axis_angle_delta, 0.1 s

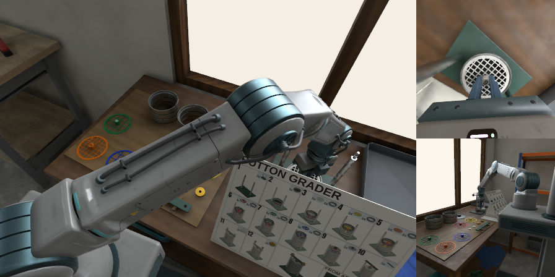R 551 -427 56, 0 0 -100, 60 -80 0, 17. Base. Camera 59 -264 753, 59 21 -78, 35 -94 2

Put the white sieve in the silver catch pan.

position: 0.0 0.0 -0.4; rotation: -0.76 -0.60 -0.25 0.1; gripper: 0.1
base: 0.0 0.0 0.0
